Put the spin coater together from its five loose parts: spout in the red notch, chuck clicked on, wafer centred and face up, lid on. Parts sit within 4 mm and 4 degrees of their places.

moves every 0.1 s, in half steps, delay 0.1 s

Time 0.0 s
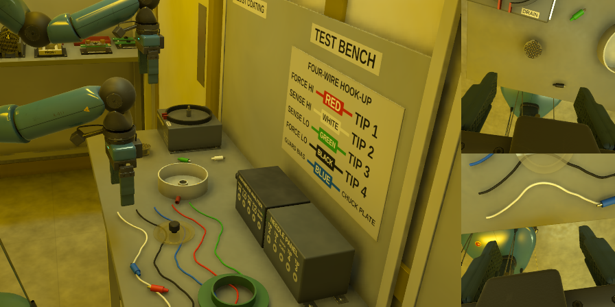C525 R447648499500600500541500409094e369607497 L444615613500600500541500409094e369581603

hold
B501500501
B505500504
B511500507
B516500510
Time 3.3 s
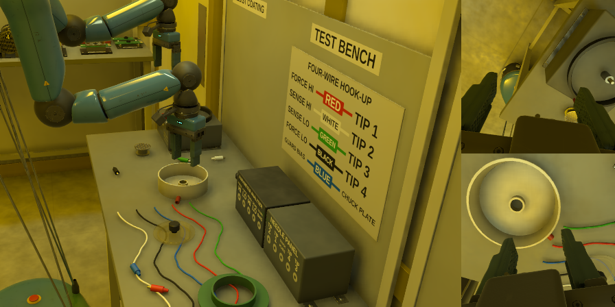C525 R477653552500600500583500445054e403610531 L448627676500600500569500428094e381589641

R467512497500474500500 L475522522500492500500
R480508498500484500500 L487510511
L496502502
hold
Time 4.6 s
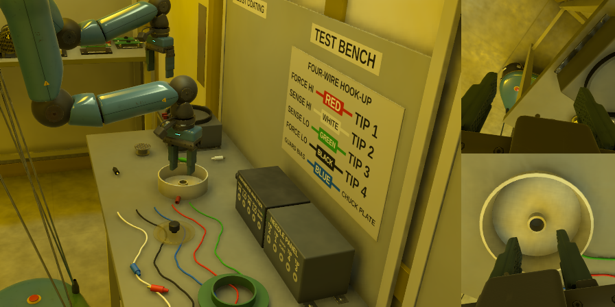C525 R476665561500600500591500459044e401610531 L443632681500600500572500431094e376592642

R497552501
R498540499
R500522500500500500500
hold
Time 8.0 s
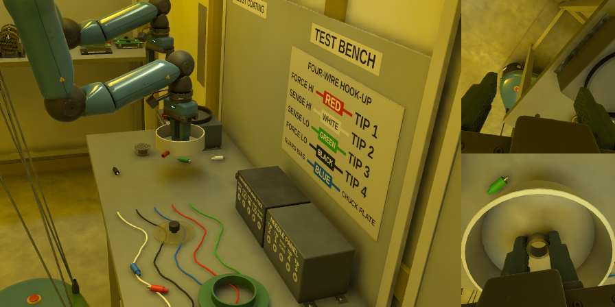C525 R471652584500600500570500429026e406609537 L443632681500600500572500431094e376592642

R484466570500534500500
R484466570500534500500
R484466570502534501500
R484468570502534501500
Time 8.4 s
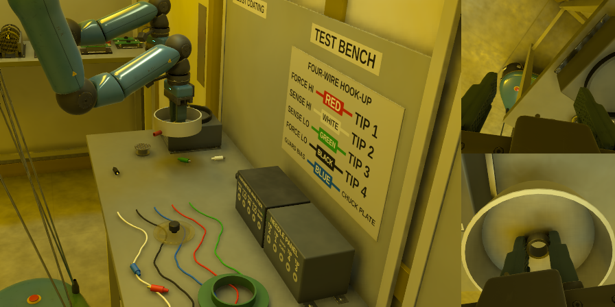C525 R468645599500600500549500413026e411607545 L443632681500600500572500431094e376592642

R485470563500532500500
R489474549500524500500
R492482533502516501500
R497490517502508501500
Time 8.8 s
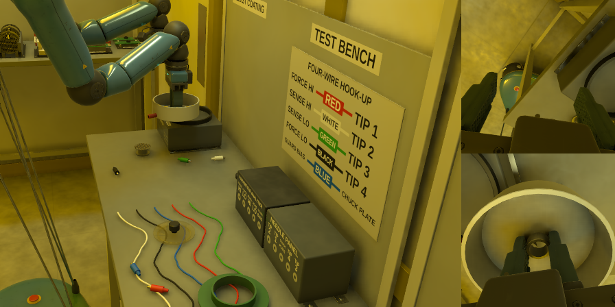C525 R465639612500600500529500404026e415604554 L443632681500600500572500431094e376592642

hold
R500498500
hold
R501498503500502500490
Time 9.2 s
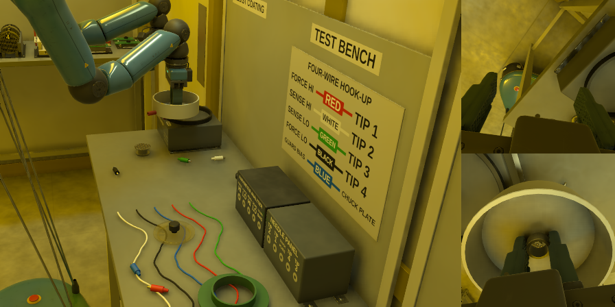C525 R465638614500600500527500404026e415603555 L443632681500600500572500431094e376592642

R504498521500506500500
R509498547500510500500
R515500572500518500500
R518500590501522498500
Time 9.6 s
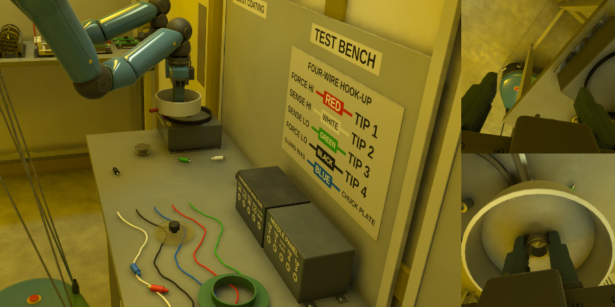C525 R466639621499600500521500402026e418601559 L443632680500600500572500431094e376592642

R521498594501524498500
R518498590500524500500
R514506571502518501500
R509516547503512499500
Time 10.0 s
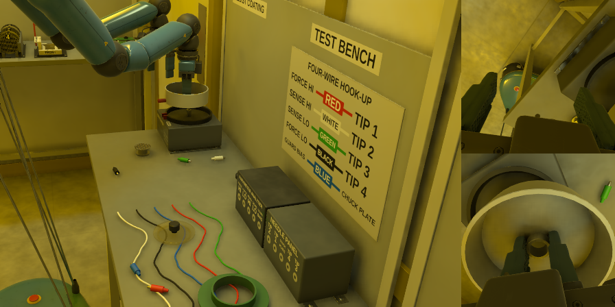C525 R471639641499600500503500400026e425591574 L443632681500600500572500431094e376592642

R505526524
R502532508501502498500
R499536502
R500536500
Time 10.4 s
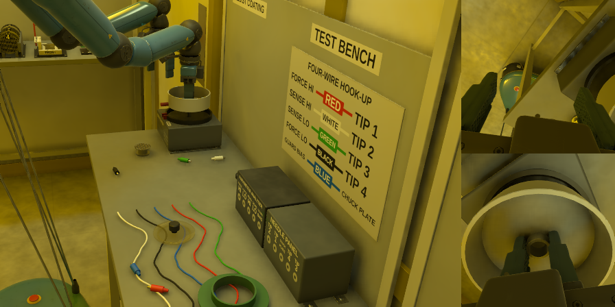C525 R472646646500600500499500400026e427586579 L443632681500600500572500431094e376592642

R500532500
R500528500
R500524500
R498520499500500500518
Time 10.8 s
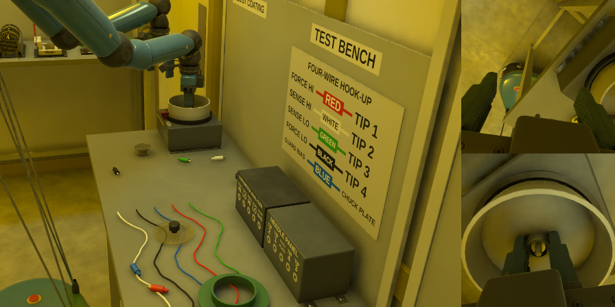C525 R472653646500600500499500400026e427586580 L443632681500600500572500431094e376592642

R498512499
hold
hold
hold
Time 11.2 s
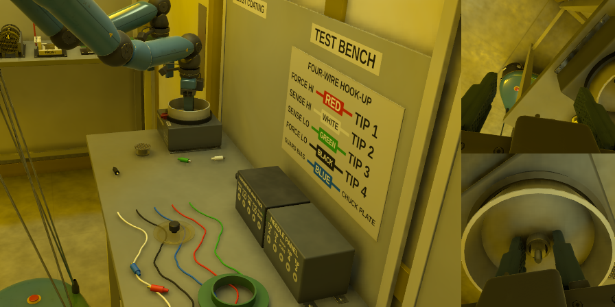C525 R472655646500600500499500400042e428585580 L443632681500600500572500431094e376592642

hold
hold
hold
R500478500
R501454498
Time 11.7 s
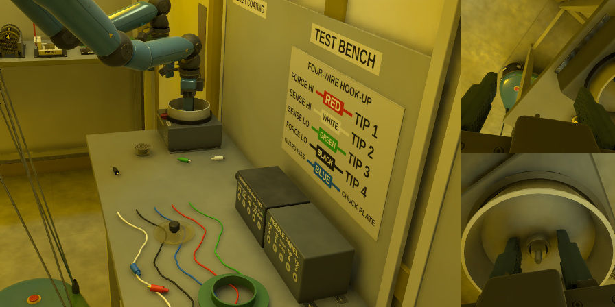C525 R472655646500600500499500400044e428585580 L443632681500600500572500431094e376592642

R500436496
R504428489
R517444468500496500500
R530472446499492497516
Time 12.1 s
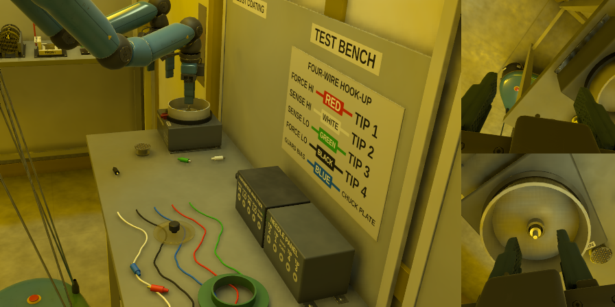C525 R473641644501600501500501400044e427587578 L443632681500600500572500431094e376592642

R541496427499492497500
R547510414499490497500
R549518410499490495500
R548522412499490495500
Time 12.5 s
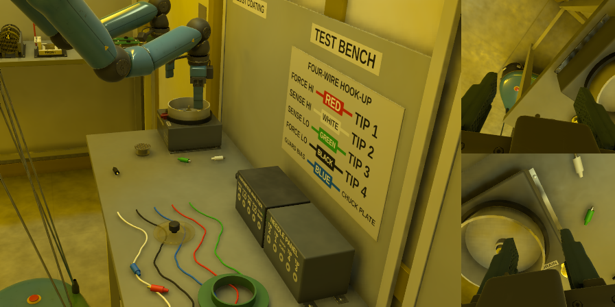C525 R482640627503600501507501400059e428593569 L443632681500600500572500431094e376592642

R546526415500490496500
R545530417500490496500
R546534418500490496500
R546536418500490496500
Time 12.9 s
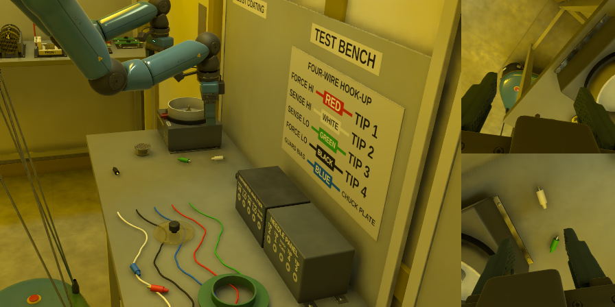C525 R492647608506600501515501401060e427598558 L443632681500600500572500431094e376592642

R544536419500490493500
R544538419500490493500
R544538419500490496500
R544536419500490496500
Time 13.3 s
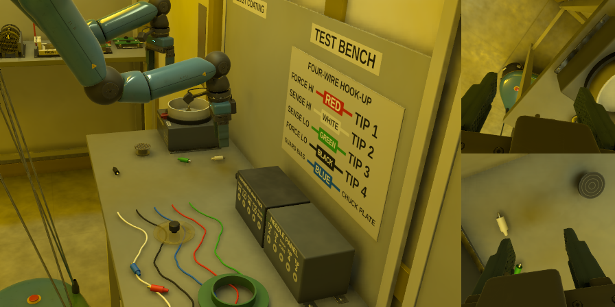C525 R502655590510599503523500403060e427601549 L443632681500600500572500431094e376592642

R541532427500490496500
R536530435500492496500
R527522451500494496500
R517514468
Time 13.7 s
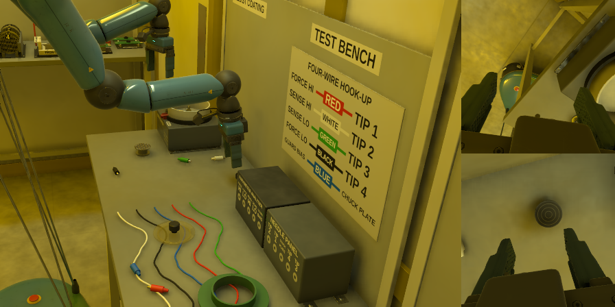C525 R511662574513599504529500404060e429601543 L443632681500600500572500431094e376592642

R507506484
hold
hold
hold
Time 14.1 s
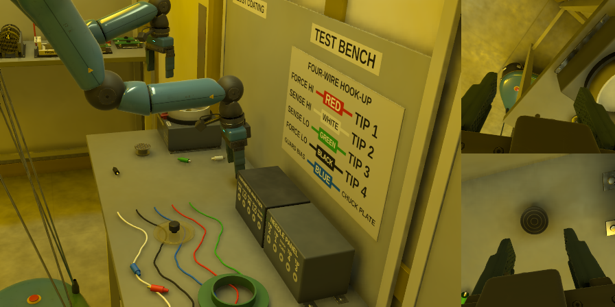C525 R513664571513599504530500405060e430601541 L443632681500600500572500431094e376592642

hold
R511510504500498500492
R523522509
R523530509
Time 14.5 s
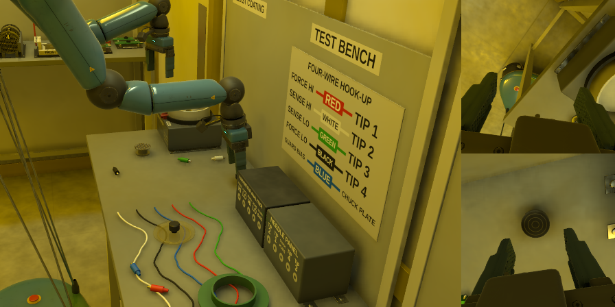C525 R514666572513599504531500405060e431601542 L443632681500600500572500431094e376592642

R516534507
R510530503
R502524501
R498512499
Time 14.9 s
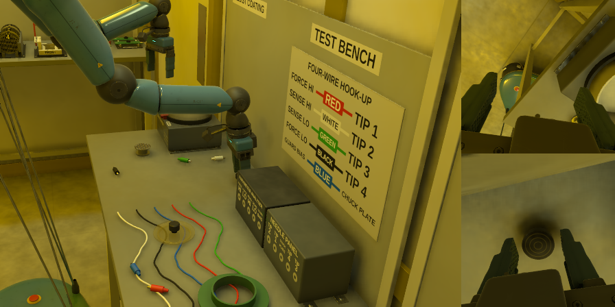C525 R517673573513599504531500405052e436598544 L444632681500600500572500431094e376592642

hold
R498500499
R500500500500500500460
R500500500500500500460
R500498500500500500460
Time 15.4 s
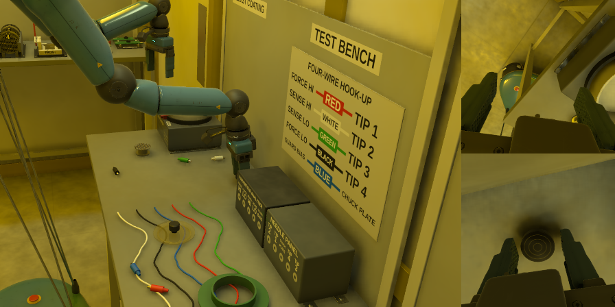C525 R517674573513599504531500405052e436598544 L443632681500600500572500431094e376592642

hold
R500500500500500500460
R500500500500500500490
R500500500500500500490
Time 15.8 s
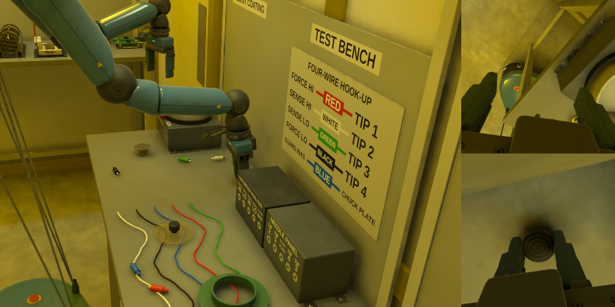C525 R517674573513599504531500405036e436598544 L443632681500600500572500431094e376592642

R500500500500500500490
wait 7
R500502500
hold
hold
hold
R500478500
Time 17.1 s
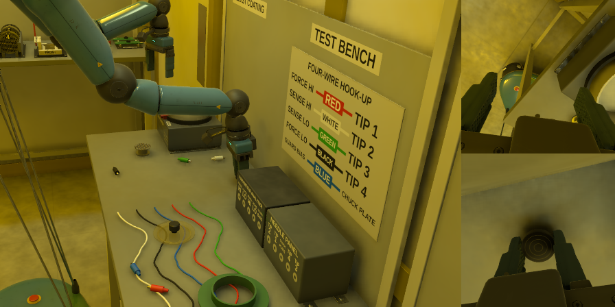C525 R517674573513599504531500405036e436598544 L443632681500600500572500431094e376592642

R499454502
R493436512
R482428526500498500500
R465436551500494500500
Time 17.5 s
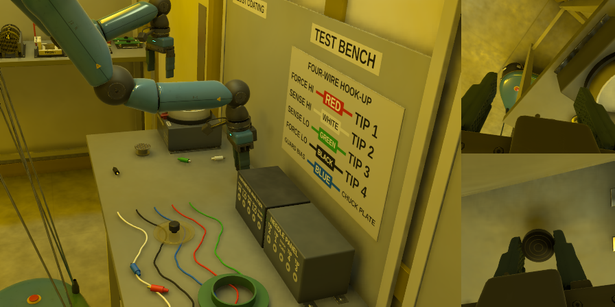C525 R517665574513599504531500405037e434599544 L444632681500600500572500431094e376592642

R452452574500490500500
R448460583500488500500
R447462585501488503500
R447462585501490503500
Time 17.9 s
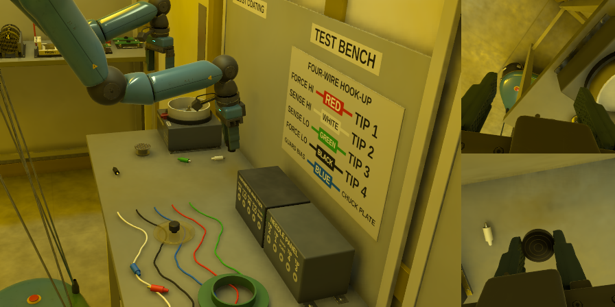C525 R507653588514599505537500407036e429600548 L443632681500600500572500431094e376592642

R447462585500490500500
R445462584500488500500
R445462584502488501500
R447464585502490501500
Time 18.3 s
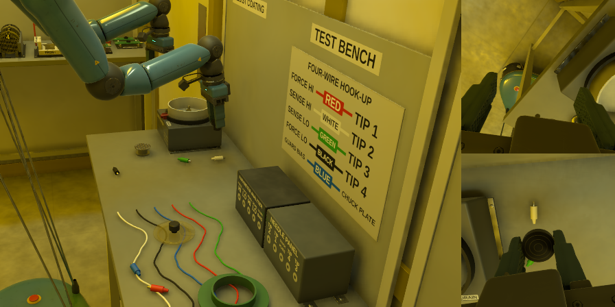C525 R495645608513599506545499411036e426599555 L443632681500600500572500431094e376592642

R446470587500490500500
R445480588500488500500
R445490588502488501500
R446498582502490501500
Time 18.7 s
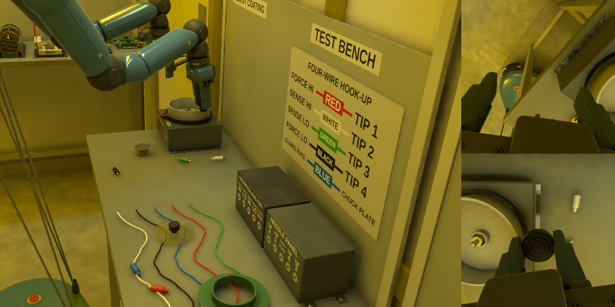C525 R484638627512599507552500415036e425596564 L443632681500600500572500431094e376592642

R450502575500492500500
R463500557500494500500
R476500537502496501500
R488500516
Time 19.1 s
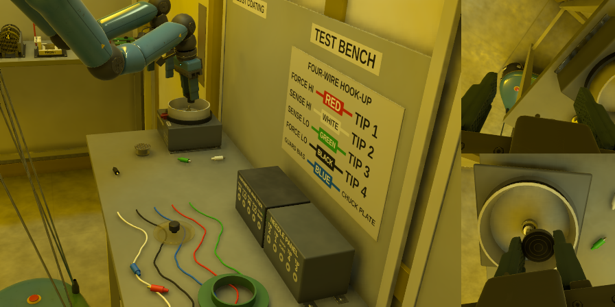C525 R473638644511599508558500418036e423592573 L443632681500600500572500431094e376592642

R498498503500498500500
hold
hold
R500510500
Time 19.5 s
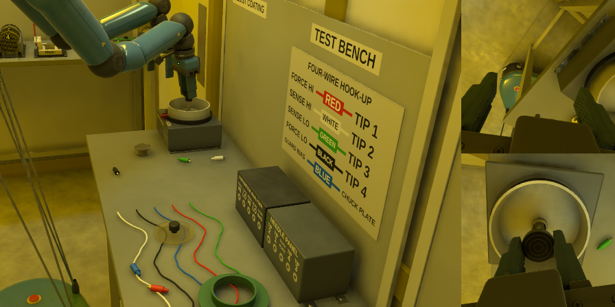C525 R472638646511599508559500419036e422591575 L443632681500600500572500431094e376592642

R500522500
R499526497
R499524497
R500522500
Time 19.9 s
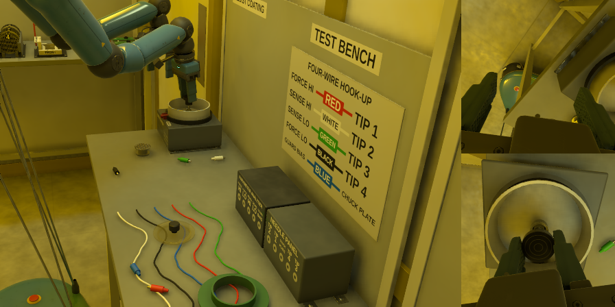C525 R472642646511599508559500419036e422592574 L443632681500600500572500431094e376592642

R500518500
R498516499
R498516499
R498524499
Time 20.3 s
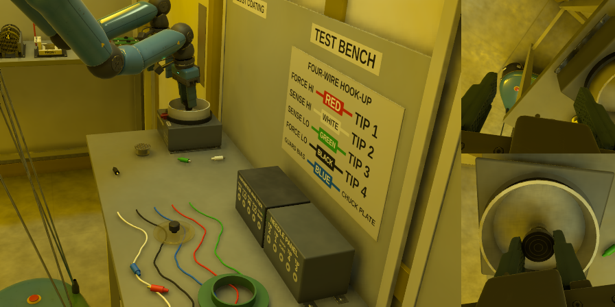C525 R472646646511599508559500419036e422592574 L443632680500600500572500431094e376592642

R498530499
R499538497
R499544497
hold
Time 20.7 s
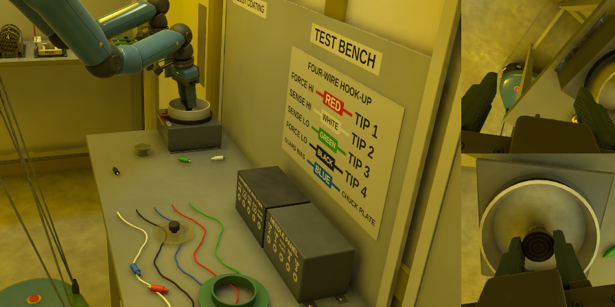C525 R472646646512599509559500419036e422592574 L443631680500600500572500431094e376592642

R499540497498500503500
R499528497
R499514497
R498512499
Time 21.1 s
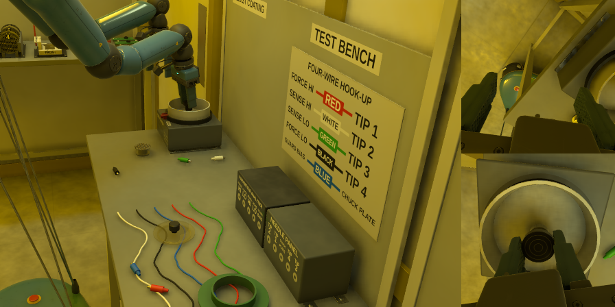C525 R472646646513599509559500419036e422592574 L443631680500600500572500431094e376592642

hold
hold
hold
R498502499
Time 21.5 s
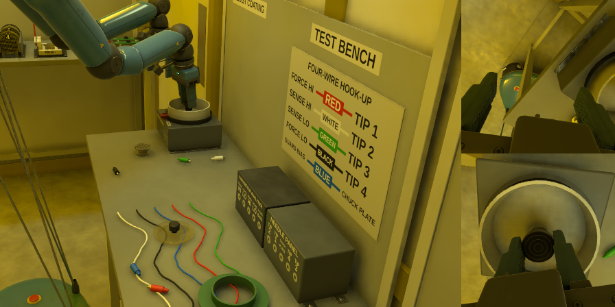C525 R472646646512599509559500419036e422592574 L443631680500600500572500431094e376592642

R498496499
R498494499
hold
hold
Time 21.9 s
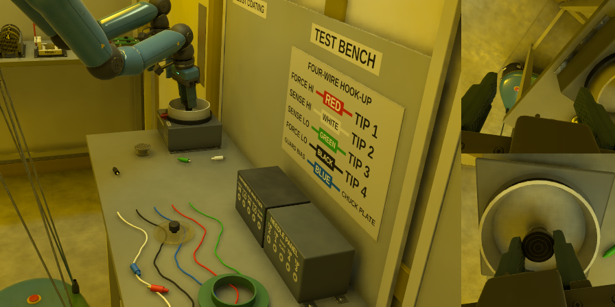C525 R472646646511599508559500419036e422593573 L444632681500600499572500431094e376592642

hold
R498494499500500500518
hold
hold
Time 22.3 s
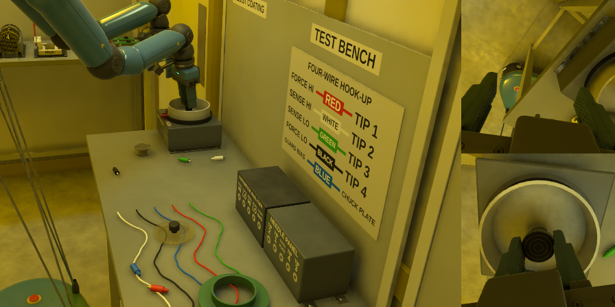C525 R472646646511599509559500419036e422592574 L444632681500600500572500431094e376592642

hold
hold
hold
R501498498
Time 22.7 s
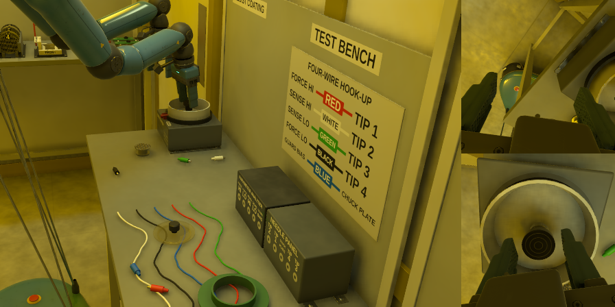C525 R472645646511599509559500419054e422592574 L443631680500600500572500431094e376592642

R499478497
R494460494
R477462479499498502500
R458476461498494503512
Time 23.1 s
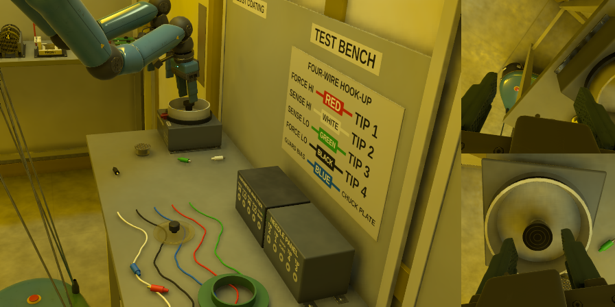C525 R471640645511599509559500419054e422593573 L444632681500600500572500431094e376592642

R443500443495490504500
R432524431494488506500
R428542429494488506500
R432550434494488506500
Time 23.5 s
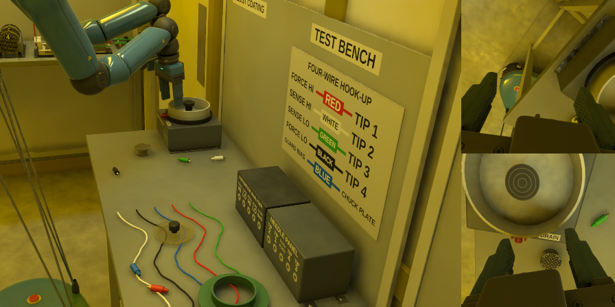C525 R458642632507600506565500424066e414600563 L443632681500600500572500431094e376592642

R435558438494488506500
R440564441494488506500
R445564444494488506500
R451558450495490504500
